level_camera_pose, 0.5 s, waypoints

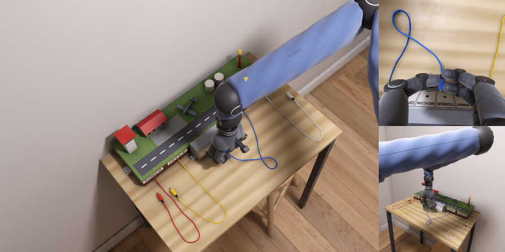R 17 1345 640, -2 100 2, -79 0 -62, 2, tips 0 -15 159, 15 8 161, -15 13 160. Base. Camera 1384, -7 87 49, 100 8 0
R504836410498600502421500438002t500500500i500500500m500500500 B500500500

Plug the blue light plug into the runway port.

R493838402498600503422500437000t500513492i500490494m500488494
